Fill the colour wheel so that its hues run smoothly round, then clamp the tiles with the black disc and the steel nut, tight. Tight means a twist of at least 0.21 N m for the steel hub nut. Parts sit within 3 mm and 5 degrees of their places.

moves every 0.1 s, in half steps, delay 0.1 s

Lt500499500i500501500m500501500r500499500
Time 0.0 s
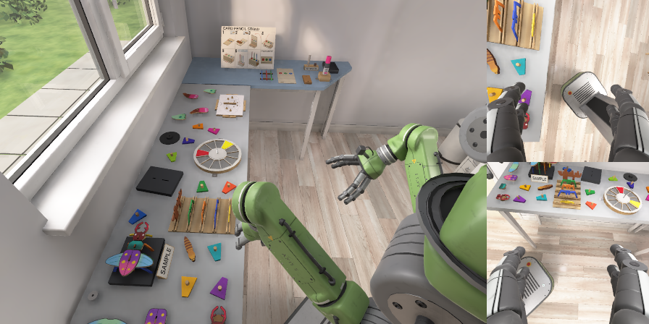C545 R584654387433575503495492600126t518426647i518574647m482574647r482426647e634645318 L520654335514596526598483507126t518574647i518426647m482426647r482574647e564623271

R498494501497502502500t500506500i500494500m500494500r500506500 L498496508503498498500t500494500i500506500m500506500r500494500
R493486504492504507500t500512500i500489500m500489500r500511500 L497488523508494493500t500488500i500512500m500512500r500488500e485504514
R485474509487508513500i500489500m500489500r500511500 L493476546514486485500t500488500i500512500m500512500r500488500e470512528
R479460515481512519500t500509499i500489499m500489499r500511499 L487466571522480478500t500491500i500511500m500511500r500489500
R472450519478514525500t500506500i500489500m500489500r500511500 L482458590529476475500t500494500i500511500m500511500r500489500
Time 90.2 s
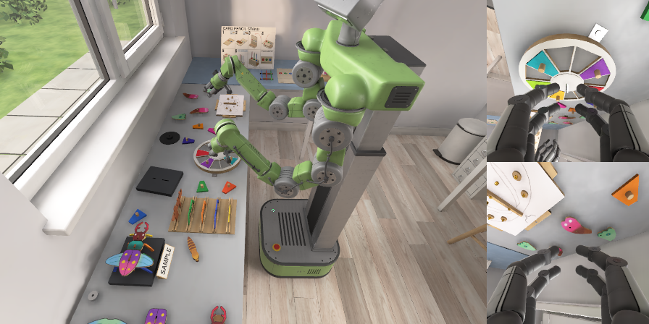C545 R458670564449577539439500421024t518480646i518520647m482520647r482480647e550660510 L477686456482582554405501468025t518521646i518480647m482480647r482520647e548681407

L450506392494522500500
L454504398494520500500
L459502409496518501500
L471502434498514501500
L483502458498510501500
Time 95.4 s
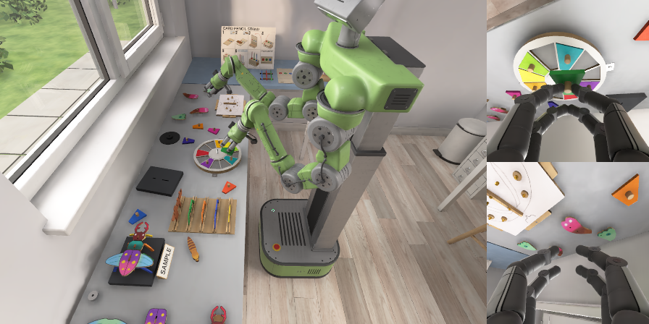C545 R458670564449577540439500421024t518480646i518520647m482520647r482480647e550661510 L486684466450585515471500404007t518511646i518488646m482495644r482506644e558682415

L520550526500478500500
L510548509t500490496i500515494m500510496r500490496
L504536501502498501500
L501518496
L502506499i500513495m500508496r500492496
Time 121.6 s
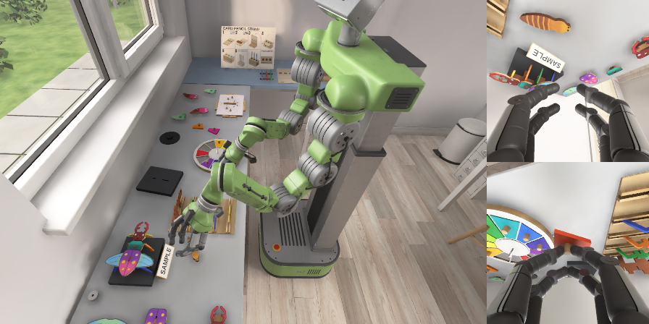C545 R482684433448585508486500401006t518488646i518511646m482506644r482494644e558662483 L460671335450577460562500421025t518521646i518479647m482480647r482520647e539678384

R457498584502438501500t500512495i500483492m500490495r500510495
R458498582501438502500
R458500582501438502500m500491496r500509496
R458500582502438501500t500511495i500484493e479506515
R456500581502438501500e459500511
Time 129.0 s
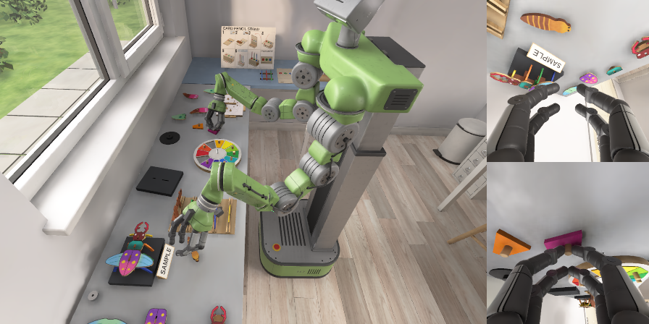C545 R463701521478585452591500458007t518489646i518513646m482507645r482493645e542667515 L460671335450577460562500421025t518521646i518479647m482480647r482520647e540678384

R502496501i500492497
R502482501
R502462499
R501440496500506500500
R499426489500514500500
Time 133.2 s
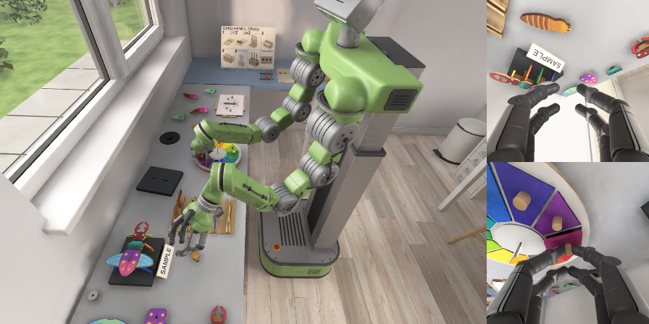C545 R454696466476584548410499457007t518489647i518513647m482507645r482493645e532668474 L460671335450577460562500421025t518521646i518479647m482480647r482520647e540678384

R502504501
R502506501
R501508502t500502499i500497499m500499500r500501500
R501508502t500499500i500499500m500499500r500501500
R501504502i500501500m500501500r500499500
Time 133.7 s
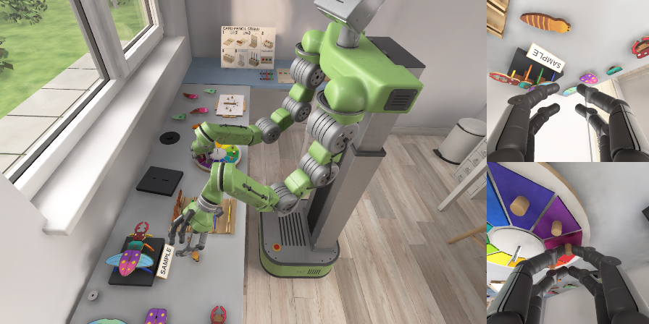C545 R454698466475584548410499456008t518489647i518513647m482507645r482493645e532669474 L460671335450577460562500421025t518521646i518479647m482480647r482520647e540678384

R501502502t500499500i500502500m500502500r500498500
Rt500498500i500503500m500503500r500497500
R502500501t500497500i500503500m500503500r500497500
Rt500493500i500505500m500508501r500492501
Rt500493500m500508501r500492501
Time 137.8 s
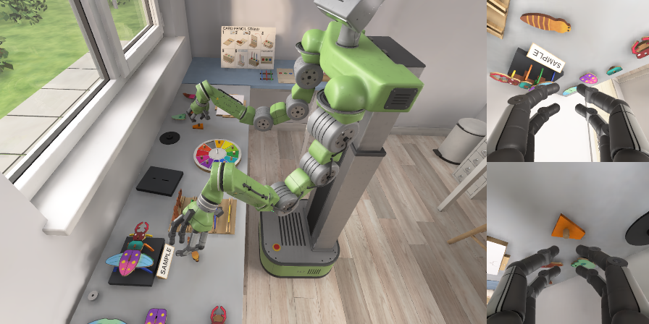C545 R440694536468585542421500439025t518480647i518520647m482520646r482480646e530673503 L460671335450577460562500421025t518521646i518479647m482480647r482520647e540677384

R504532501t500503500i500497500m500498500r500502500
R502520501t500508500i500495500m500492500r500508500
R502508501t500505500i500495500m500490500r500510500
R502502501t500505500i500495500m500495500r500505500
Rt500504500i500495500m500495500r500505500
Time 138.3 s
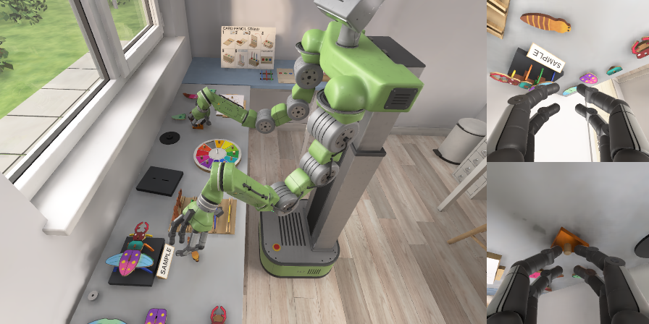C545 R440701536468585542421500439015t518486647i518517647m482515647r482485647e532676503 L460671335450577460562500421025t518521646i518479647m482480647r482520647e540677384

Ri500495500m500498500r500502500
R502500501t500503499i500495498m500494498r500506498
Rt500505497i500492496m500492496r500508496
Rt500504497i500493496m500494497r500506497
Rt500506498i500493498m500495499r500505499
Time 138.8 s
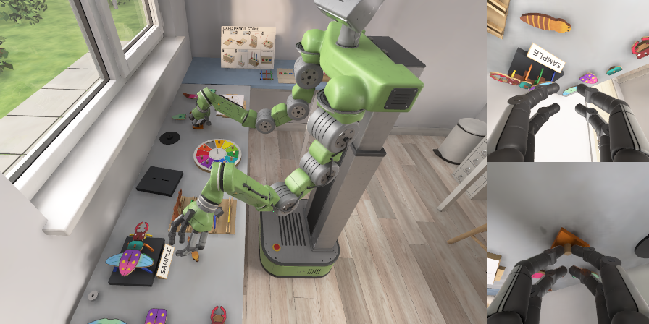C545 R440701536468585542421500439008t518488646i518512646m482508645r482492645e532676503 L460671335450577460562500421025t518521646i518479647m482480647r482520647e540677384

Ri500492498m500495499r500505499
R502496501m500494498r500506498
R502480501t500506498
R502460499t500505498i500493497m500496498r500504498
R504438495500494500500m500497499r500503499
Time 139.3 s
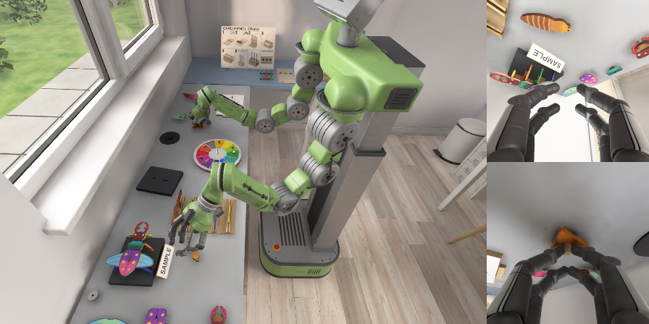C545 R440699536468585542421500439007t518489646i518512647m482506645r482494645e532676503 L460671335450577460562500421025t518521646i518479647m482480647r482520647e540677384

R508426488500484500500t500504498i500494497m500498499r500502499
R518436472500466500500i500495498
R525458457500448500500
R529482448500436500500t500505498i500493497m500496498r500504498
R530494446500432500500t500507497i500490496m500493497r500507497
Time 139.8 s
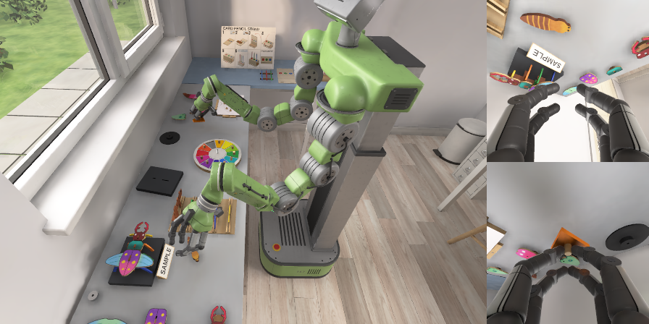C545 R444685528457584531442500419008t518489646i518513646m482507645r482493645e534673503 L460671335450577460562500421025t518521646i518479647m482480647r482520647e540677384

R530500444500432500500t500508497i500488496m500492497r500509497e548508501
R528498446500432500500t500509497i500487495m500490496r500510496 Le496502499
R528500446498432499500t500510496i500485494m500489495r500511495
R528500446498432499500t500509496i500486494m500490495r500510495
R528498446500432500500t500508496i500488495m500492496r500508496
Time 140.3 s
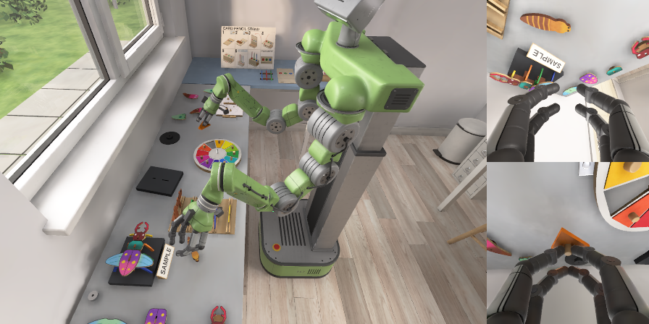C545 R451685513447585500500500400007t518489646i518512646m482506645r482494645e546676503 L460671335450577460562500421025t518521646i518479647m482480647r482520647e540678384

R529500444500432500500t500507497i500490496m500493497r500506497
R528500446500432500500t500506498i500491497m500494498e508486502 Le500502500
R526500445500432500500r500505498
R526502445500432500500t500505498i500493497m500496498r500504498
R526506447498434499500t500504498i500494498m500497499r500503499
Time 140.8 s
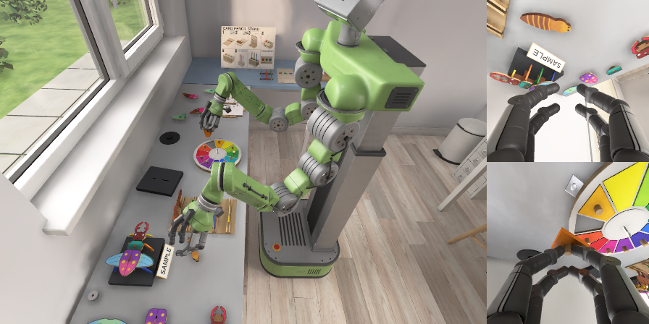C545 R458685497456585470558501418007t518489647i518512647m482506645r482494645e549674504 L460671335450577460562500421025t518521646i518479647m482480647r482520647e540678384

R520524458498448499500t500503498i500495498m500499499r500501499
R515546471500464500500m500498499r500502499
R508550486500482500500m500498499
R504540495500494500500t500504499
R502522501t500505499i500494498m500497499r500504499
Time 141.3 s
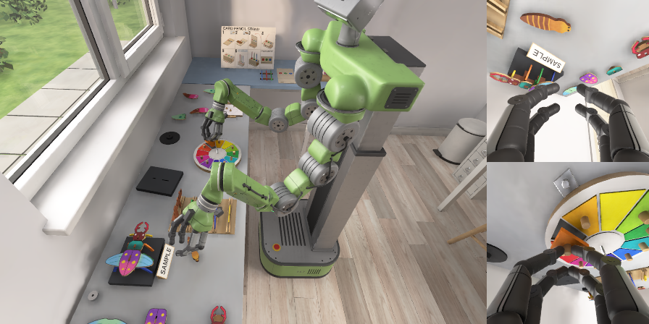C545 R462694488469585456582500443008t518488646i518512646m482507645r482493645e549675503 L460671335450577460562500421025t518521646i518479647m482480647r482520647e540678384

Rm500496499
Rt500505498
Rt500504498m500497499r500502499
Ri500495498m500498499
R501500504t500503499
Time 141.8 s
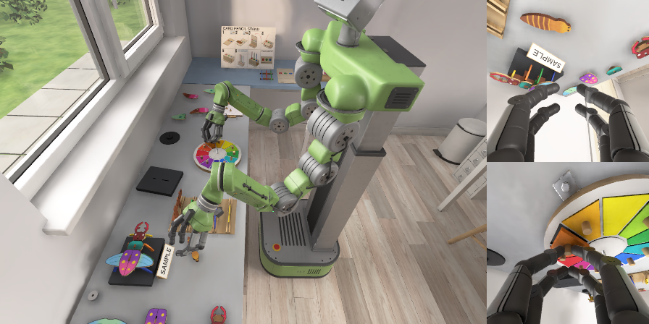C545 R462696488469585457582500443008t518489646i518512647m482507646r482493646e550676503 L460671335450577460562500421025t518521646i518479647m482480647r482520647e540678384

R500502506498498501500
hold
hold
R502500501
R502502501
R502506501
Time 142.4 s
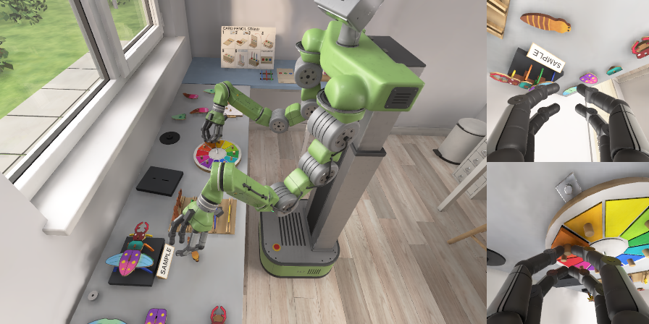C545 R462696489469584455582500443008t518488647i518512647m482507646r482493645e550676503 L460671335450577460562500421025t518521646i518479647m482480647r482520647e540678384

R502508501t500503499i500497499m500499499r500501499
R502508501t500501500i500499500m500499500r500501500
R502506501t500499500i500501500m500501500r500499500
R502504501t500498500i500501500m500501500r500499500
R502502501t500498500i500502500m500502500r500498500
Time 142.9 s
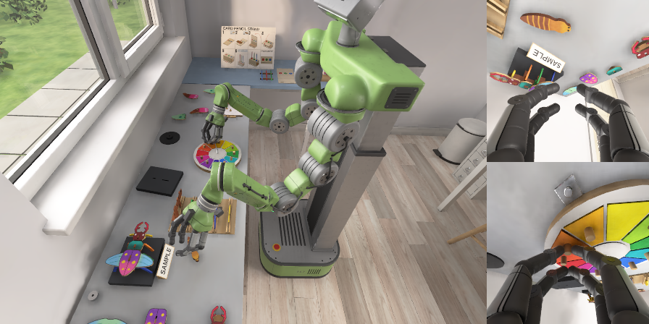C545 R462698489469584455582500443009t518488647i518513647m482507646r482493646e550676503 L460671335450577460562500421025t518521646i518479647m482480647r482520647e540678384

Rt500497500i500503500m500503500r500497500
Rt500494500i500507500m500508500r500492500
Rt500493500i500508500m500509501r500491501
Rt500493500i500508500
R502498501t500495500i500506500m500505501r500495501
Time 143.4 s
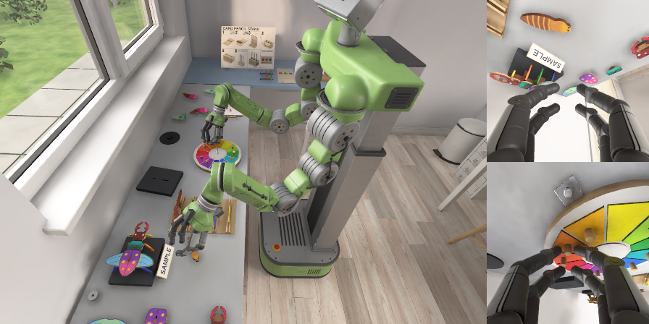C545 R462698489469584455582500443019t518482647i518518646m482514646r482486646e550677503 L460671335450577460562500421025t518521646i518479647m482480647r482520647e540678384

R502486501
R499468502500502500500t500496500i500505500m500505500r500495500
R488448505500510500500t500493500i500508500m500510500r500490500
R473438509498520501500t500490500i500510500m500514500r500486500
R448454516497536503500i500507500
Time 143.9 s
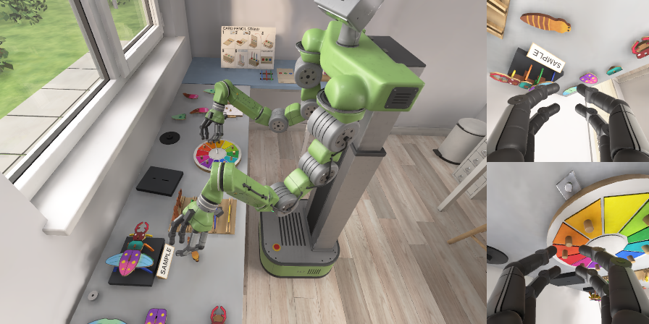C545 R461693489468584456581500441035t518475647i518526646m482521647r482479646e548675504 L460671335450577460562500421025t518521646i518479647m482480647r482520647e540678384

R425478522497550503500t500496500
R412494523496558505500i500501500
R410498524496562507500
R410500524498562508500
R412500525498562508500
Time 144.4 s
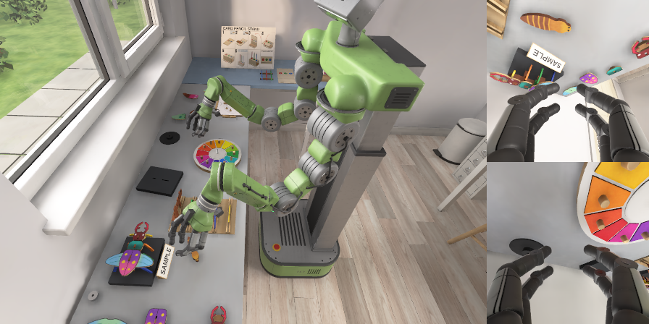C545 R441687495450582472548500413049t518468647i518533646m482533647r482467647e539674504 L459671335450577460562500421025t518521646i518479647m482480647r482520647e540678384

R410500524500562508500
R410500524500562508500
R417500522500558508500
R426500518500552508500
R444498515502538507500
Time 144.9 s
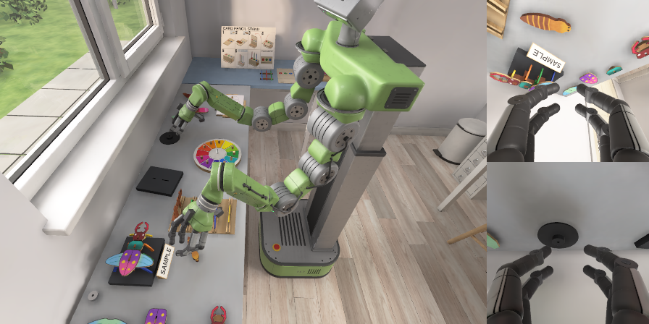C545 R417687502438579502496500400049t518468647i518533646m482533647r482467647e526670500 L460671335450577460562500421025t518521646i518479647m482480647r482520647e540678384

R464498510503524505500
R486500506501512502500
hold
hold
hold
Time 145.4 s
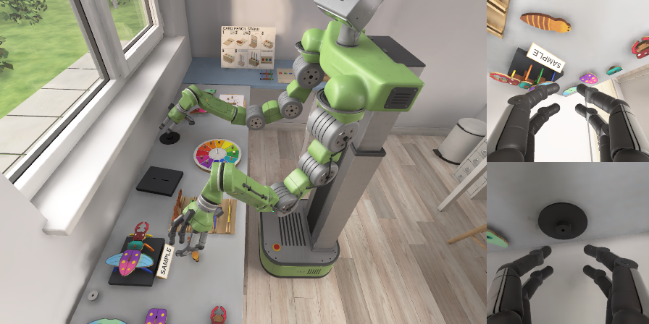C545 R408687504438577515476500403049t518468647i518533646m482533647r482467647e519667497 L460671335450577460562500421025t518521646i518479647m482480647r482520647e540678384

R495512505
R488524511500502500500
R483536516
R483542516
R488544513
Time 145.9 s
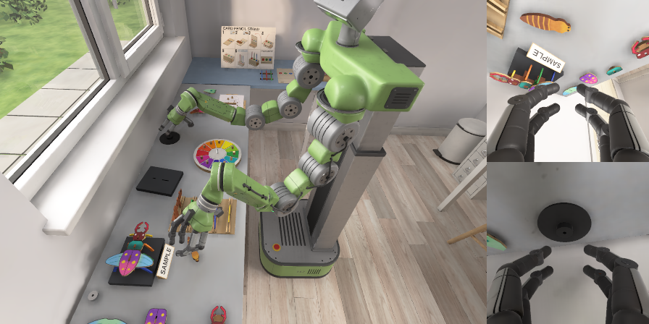C545 R406691506438577516476500403049t518468647i518533646m482533647r482467647e518667498 L460671335450577460562500421025t518521646i518479647m482480647r482520647e540678384

R493540509
R496534505
R501528502t500503500i500498500m500497500r500503500
R502516501t500509500i500492500m500492500r500508500
R502506501t500512500i500488500m500488500r500512500
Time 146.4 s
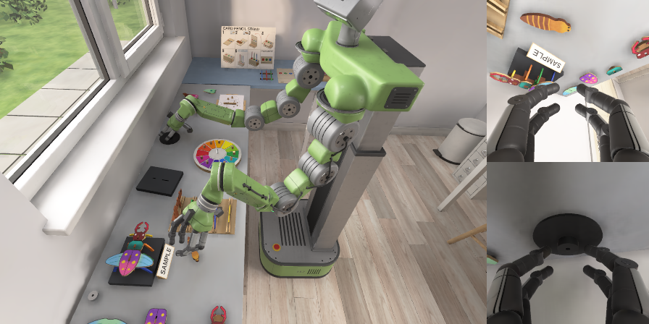C545 R403702508438577516476500403048t518468647i518533646m482532647r482468647e518669499 L460671335450577460562500421025t518521646i518479647m482480647r482520647e540678384

R502504501t500502500i500497500m500497500r500503500
Rt500507498i500488497m500488497r500512497
Rt500513495i500480493m500481493r500519493
Rt500519493i500474491m500474490r500526490
Rm500482493r500518493
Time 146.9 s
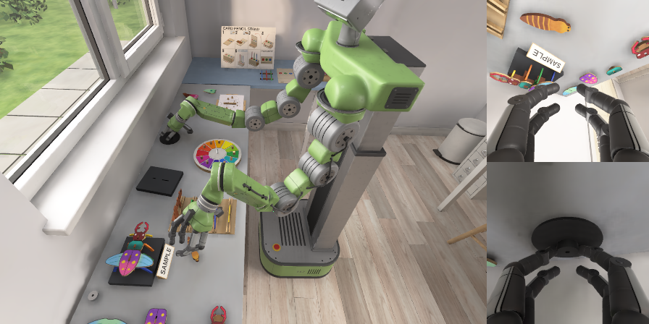C545 R403702508438577516476500403027t518478646i518522645m482517644r482483644e518670499 L460671335450577460562500421025t518521646i518479647m482480647r482520647e540678384

Rt500517494i500477492
Rt500516495i500479493m500495499r500505499
Rt500514496i500481494m500497500r500503500
R504500501t500512496i500484495m500499500r500501500
R504486501t501510497i500487496m500502501r500498501
R502466501t501507498i500491498m500505502r500495502
R504440499t500503499i500496499m500510503r500490503
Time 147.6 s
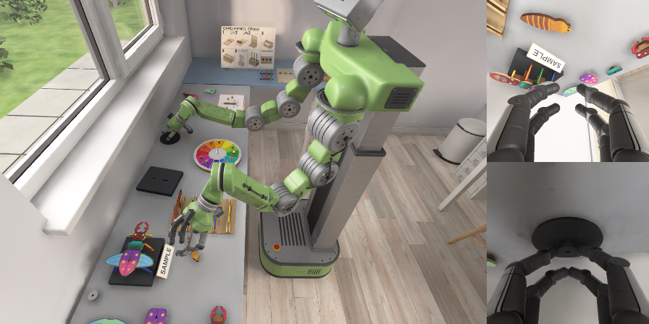C545 R404702508438577516476500403026t518479646i518521646m482507642r482493642e518670499 L460671335450577460562500421025t518521646i518479647m482480647r482520647e540678384

R514428494m500509503r500491503
R538430482
R563442468
R590466455500498500500t500507498i500490497m500496499r500504499
R607486447t500509498i500487497m500493498r500507498
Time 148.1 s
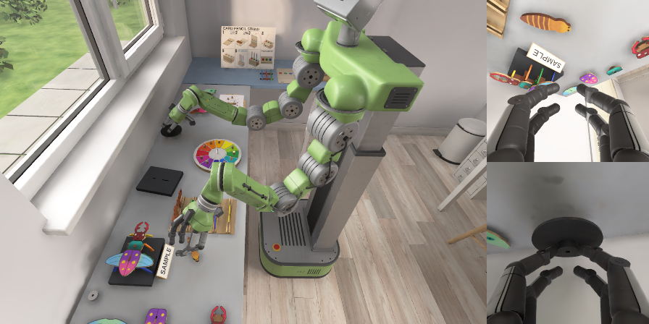C545 R411686504437576516476500403028t518478646i518522646m482517645r482483645e521668497 L460671335450577460562500421025t518521646i518479647m482480647r482520647e540678384

R613498445t500510497i500486496m500491497r500509497
R614498443m500494498r500506498
R614500443t500508498i500490497m500501500r500499500
R614500443t500506498i500493498m500505502r500495502
R616502444t500504499i500495499m500507503r500493503
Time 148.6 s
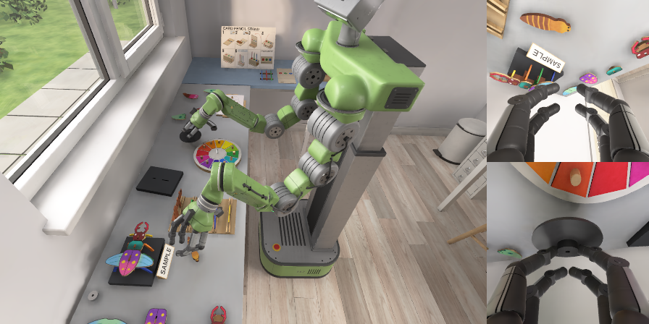C545 R439684490437576515477500403027t518479647i518522646m482509643r482491643e543677493 L460671335450577460562500421025t518521646i518479647m482480647r482520647e540678384

R616502444t500503499i500496499m500507502r500493502
R608504448501498498500t500502499i500497499m500506501r500494501e578502512 Le500502500
R594506454i500497499
R561520469t500503499i500496499m500501500r500498500
R529530485t500506498i500491497m500496499r500504499
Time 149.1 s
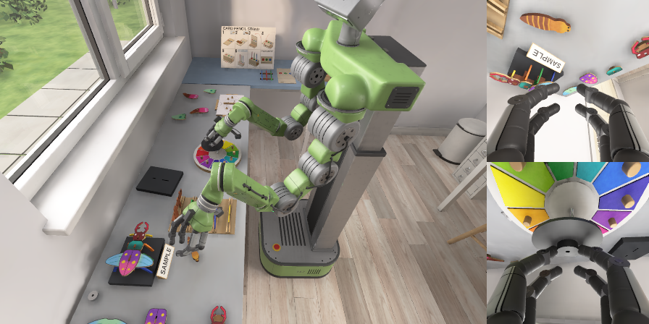C545 R467685476437576515477500403028t518478647i518523646m482518645r482482645e564680495 L460671335450577460562500421025t518521646i518479647m482480647r482520647e539678384

R509522496t500510497i500486495m500490497r500510497
Rt500512496i500483494m500488496r500512496
R502500501498500499500t500510497i500486496m500493498r500507498
Rt500505499i500493499m500504502r500497502
Rt500504499i500495499m500508503r500492503
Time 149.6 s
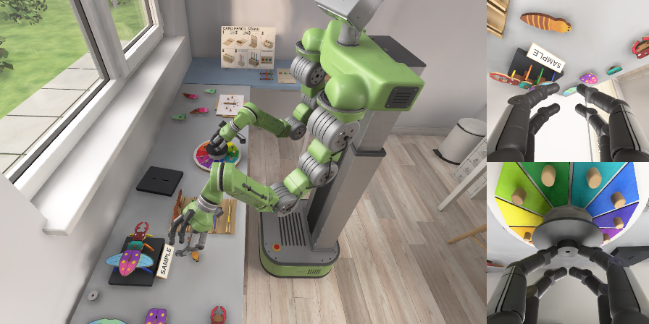C545 R471689474437577515477500403026t518479646i518522646m482508642r482492642e567681497 L459671335450577460562500421025t518521646i518479647m482480647r482520647e539678384

hold
R504500501501500502500
R504502501t500503499i500495499m500503501r500497501
R504504501501500502500i500496499
R502506501t500504499i500495499
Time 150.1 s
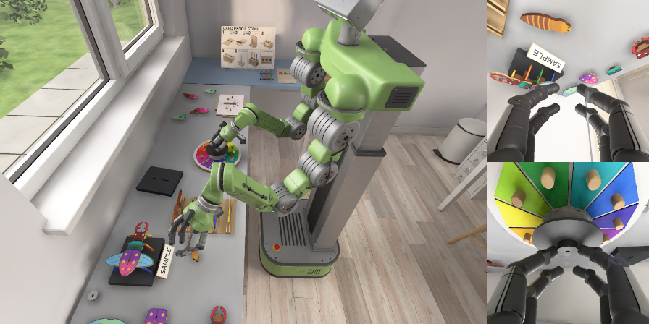C545 R471689474437576515477500403028t518478647i518522646m482516645r482484645e568681497 L460671335450577460562500421025t518521646i518479647m482480647r482520647e539678384

R502510501i500494499m500500499r500501500
R502510501m500499500r500501500
R502510501
R502510501i500494498
R502510501i500495498m500501500r500499500
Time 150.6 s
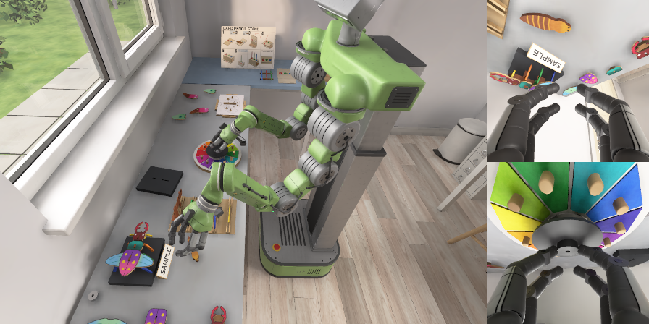C545 R471692474436576515477501403028t518478647i518522647m482516645r482484646e569682498 L460671335450577460562500421025t518521646i518479647m482480647r482520647e539678384

R502510501t500503499m500502500r500498500
R502510501i500497499r500497500
R501510502i500496499r500499500
R501510502t500505499i500494499m500499500r500501500
R504510501
